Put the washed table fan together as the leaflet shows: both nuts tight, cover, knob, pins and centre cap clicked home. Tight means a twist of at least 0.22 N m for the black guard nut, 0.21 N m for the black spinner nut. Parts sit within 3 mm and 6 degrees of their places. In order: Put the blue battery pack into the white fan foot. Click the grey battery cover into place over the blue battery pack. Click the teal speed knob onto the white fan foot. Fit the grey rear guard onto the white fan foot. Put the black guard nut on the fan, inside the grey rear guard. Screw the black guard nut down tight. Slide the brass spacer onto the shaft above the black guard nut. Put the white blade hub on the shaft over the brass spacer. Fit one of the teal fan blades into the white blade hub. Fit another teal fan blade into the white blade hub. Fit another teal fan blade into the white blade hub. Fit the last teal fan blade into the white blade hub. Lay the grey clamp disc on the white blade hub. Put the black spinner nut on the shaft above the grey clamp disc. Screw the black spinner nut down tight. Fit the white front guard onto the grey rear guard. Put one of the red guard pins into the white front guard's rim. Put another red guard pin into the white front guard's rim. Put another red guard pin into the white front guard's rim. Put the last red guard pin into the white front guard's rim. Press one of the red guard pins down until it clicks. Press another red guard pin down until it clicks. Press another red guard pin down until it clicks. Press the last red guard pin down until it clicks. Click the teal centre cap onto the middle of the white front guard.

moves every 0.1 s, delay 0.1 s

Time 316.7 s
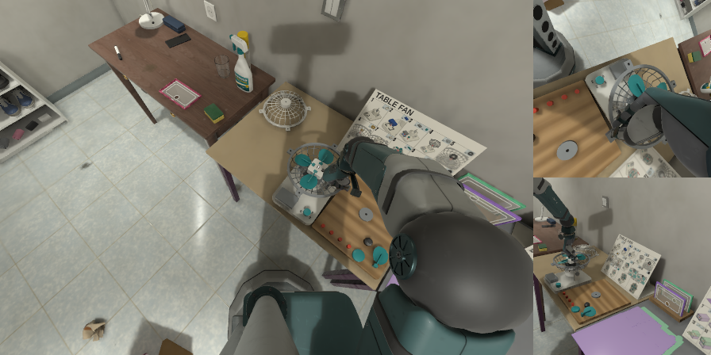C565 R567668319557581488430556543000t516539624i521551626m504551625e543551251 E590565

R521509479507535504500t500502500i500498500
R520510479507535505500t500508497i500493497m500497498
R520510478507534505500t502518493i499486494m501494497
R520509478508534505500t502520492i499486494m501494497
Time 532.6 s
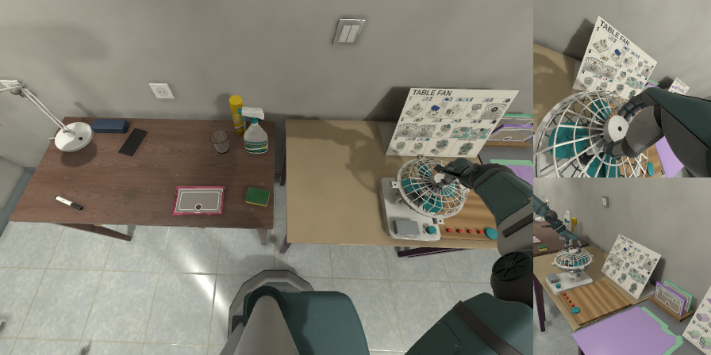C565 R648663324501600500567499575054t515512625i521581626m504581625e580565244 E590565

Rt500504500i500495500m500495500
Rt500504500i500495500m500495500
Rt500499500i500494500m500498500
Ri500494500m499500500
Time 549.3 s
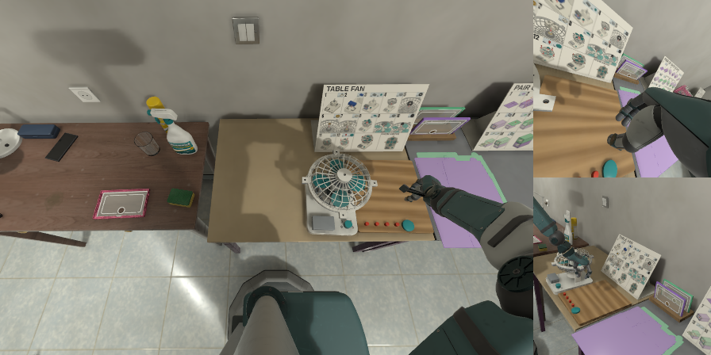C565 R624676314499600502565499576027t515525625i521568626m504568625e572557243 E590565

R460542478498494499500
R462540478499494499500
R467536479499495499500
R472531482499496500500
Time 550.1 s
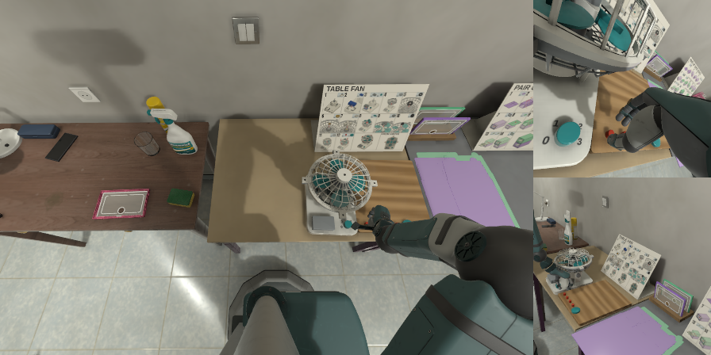C565 R599704298501600499554500584027t515525625i521568626m504568625e572566251 E590565

hold
hold
hold
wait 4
R503502500500501500500
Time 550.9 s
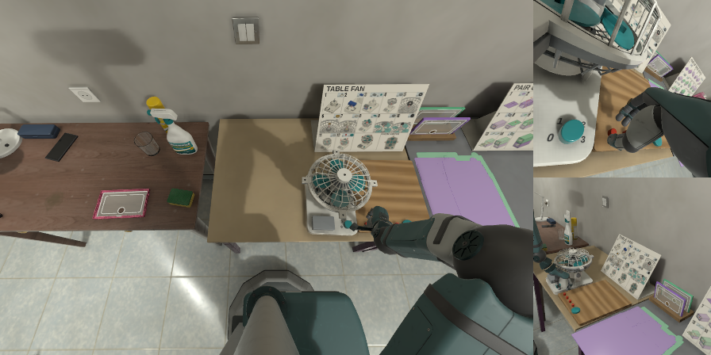C565 R598704298501600499554500584027t515525625i521568626m504568625e571567251 E590565

R505506500
R506511500500501500500
R505515500
R503514499
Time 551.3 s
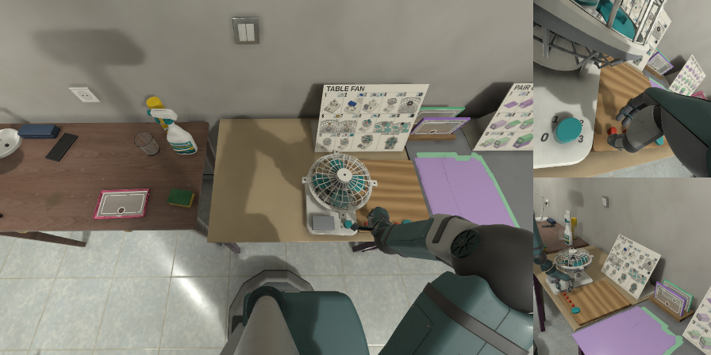C565 R600708298501600499555500584027t515525625i521568626m504568625e573569252 E590565

R501510499
R500506500
R500502500
hold
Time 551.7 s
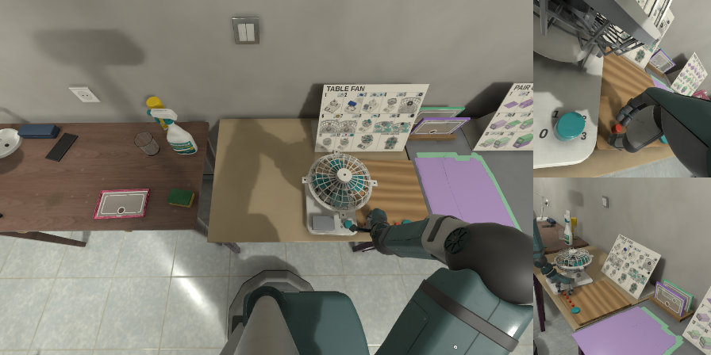C565 R601711298501600499555500584027t515525625i521568626m504568625e574573254 E590565

hold
Rt500506500i500494500m500495500
hold
Rt500506500i500494500m500495500
Rt500506500i500494500m500495500
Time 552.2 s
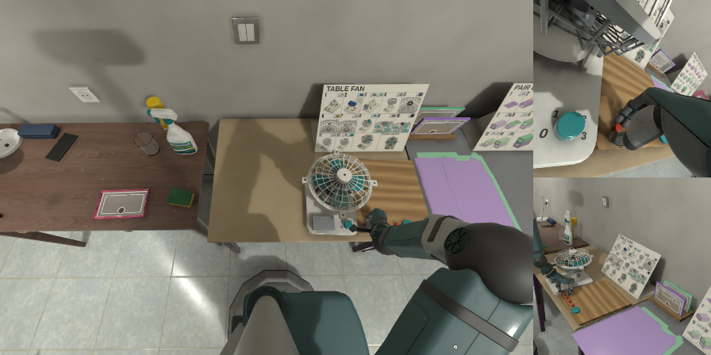C565 R601711298502600499555500584018t515530625i521563626m504564625e574573254 E590565

Rt500505500i500494500m500495500
Rt500505500i500494500m500495500
Rt500501500i500499500m500494500
Ri500499499m500495500
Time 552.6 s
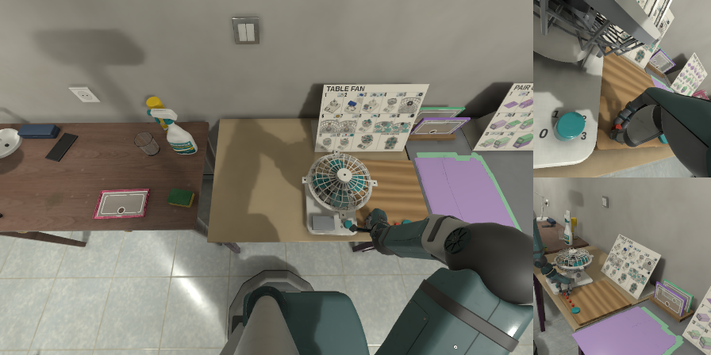C565 R601711298502600499555500584010t515534625i521558626m504558626e574573254 E590565

Rm500494500
Rt500505499i500496499m500499500
Rt500510498i500493499m500499499
Rt501512496i500492498m500499498
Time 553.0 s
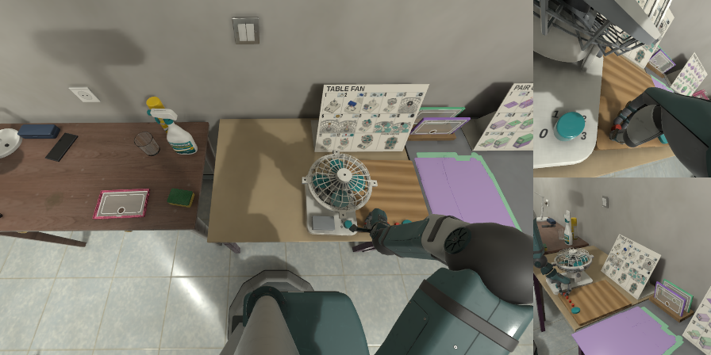C565 R601711298502600499555500584008t515533625i521558626m504555626e574573254 E590565

Rt501511497
R500499500t501510497m500497498
R500498500t501509497
R500496500
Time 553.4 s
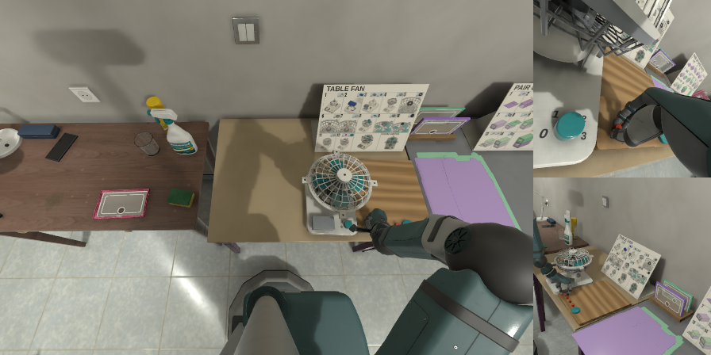C565 R601711298502600499555500584006t515535625i522557626m504555625e574573254 E590565

R500494500
R500490500
R500484500
R500473499
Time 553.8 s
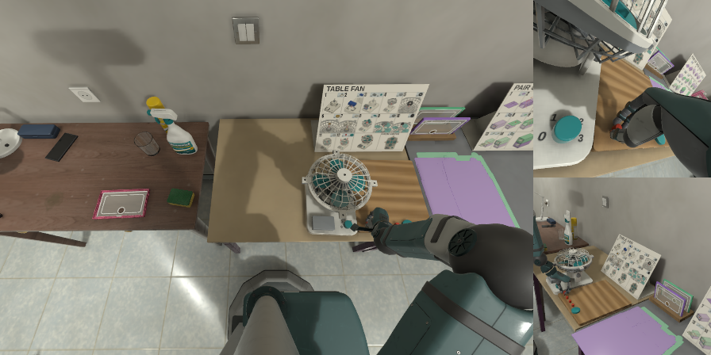C565 R601708298502600499555500584006t515535625i522557626m503555625e574571253 E590565

R500460500
R500448500
R500440500
R500437500t502511497i499492497m501497499
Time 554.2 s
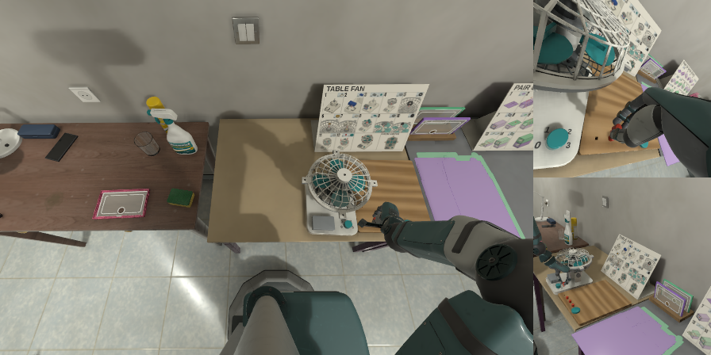C565 R601689298502600499555500584006t515535625i522557626m503555625e569558246 E590565

R497438502t502512497
R488443510500497500500i498491497
R477450519500493500500t502513496
R465464528499490500500m500496498
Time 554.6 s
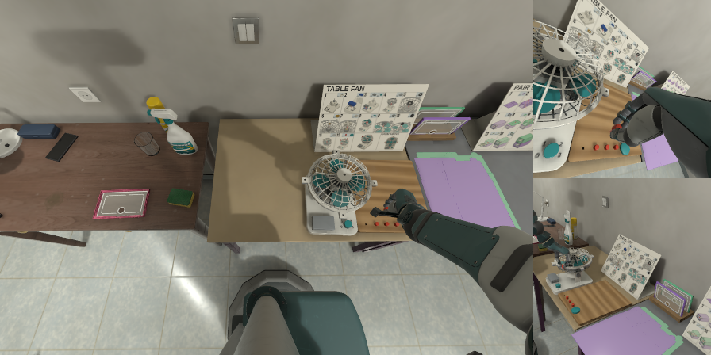C565 R597664301502600500552499585006t515535625i521557626m504555625e558541233 E590565

R455477534499488501500t502512496
R449485535500487501500
R445487533500487500500
R442489530501487500500
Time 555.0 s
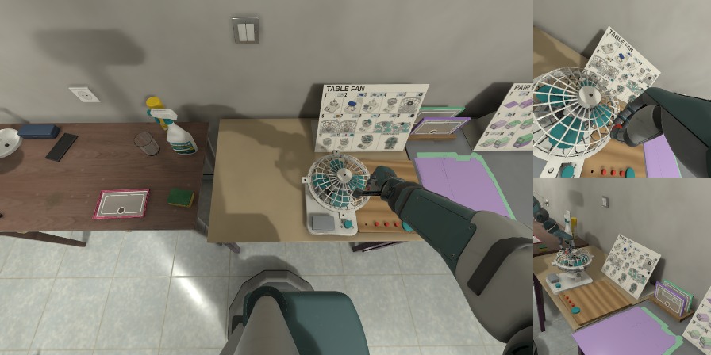C565 R579654314502600499536500593006t515535625i521558626m504555625e549537230 E590565

R441490527501487500500
R439490525500487501500
R439492522500487501500
R441502518500488500500
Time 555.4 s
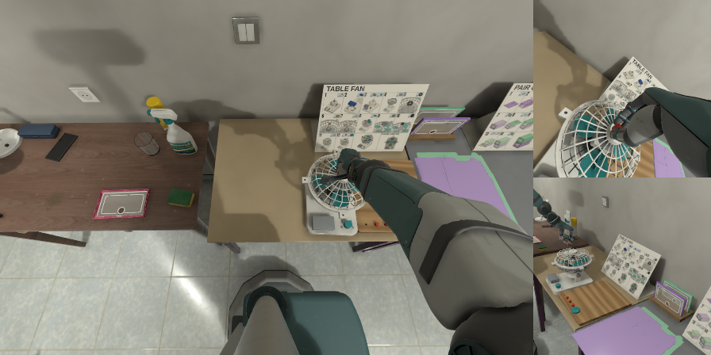C565 R555650325502600499518500598006t515535625i521558626m504555625e540537233 E590565

R446514514500489501500
R461528509500493501500
R478537504501496501500
R490532501
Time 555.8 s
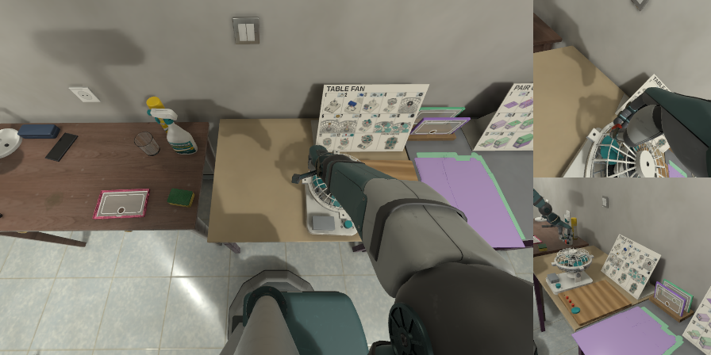C565 R537657330502600499504501600006t515535625i521558626m504555625e534540239 E590565

R496521500
R498510500
hold
hold
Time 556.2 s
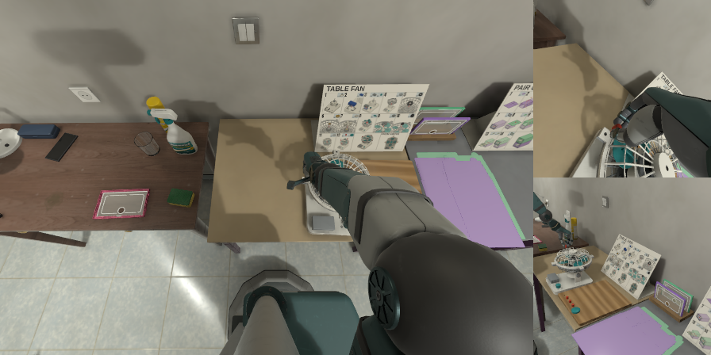C565 R535665330502600500504500600006t515535625i521558626m504555625e534545245 E590565

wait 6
R501505499502500500500
R501509498504500500500t500512496i500490496m500497499
R500511498504500500500
R500510499503500500500
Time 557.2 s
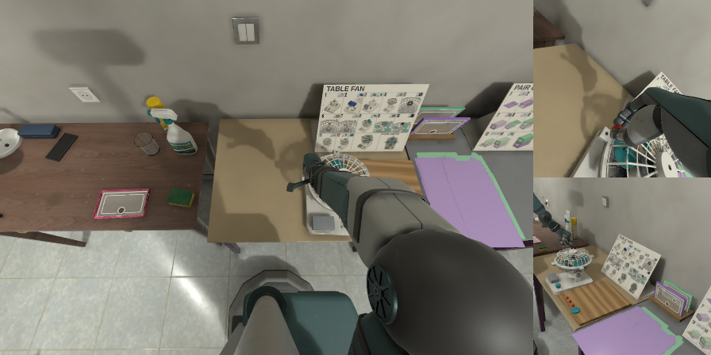C565 R535667330502600503504497600006t515535625i521557626m504555625e534545246 E590565

R500508500
R500506500t502509498i499493498m501498499
R500503500
hold
